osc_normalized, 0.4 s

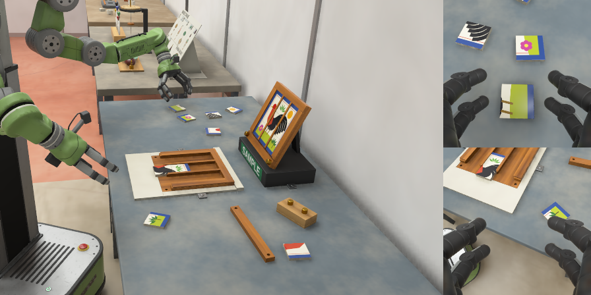R 499 -344 946, 40 58 -71, 82 -57 0, 70, tips 18 -43 146, 18 43 145, -18 43 146, -18 -43 145. L 438 437 865, 52 -41 -75, -62 -79 0, 69, tips 18 43 145, 18 -43 145, -18 -43 145, -18 43 145. Base. Camera 994 -1252 1510, -19 88 -44, 97 24 7

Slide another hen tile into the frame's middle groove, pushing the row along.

[0.000, 0.000, 0.000, 0.000, 0.000, 0.000, -0.10, 0.000, 0.000, 0.000, 0.000, 0.000, 0.000, 0.000, 0.000, 0.000, 0.000, 0.000, 0.000, 0.010, -0.009, -0.050, 0.000, 0.000, 0.000, -0.11, 0.000, 0.000, 0.000, 0.000, 0.000, 0.000, 0.000, 0.000, 0.000, 0.000, 0.000, 0.000, 0.000, 0.000, 0.000]
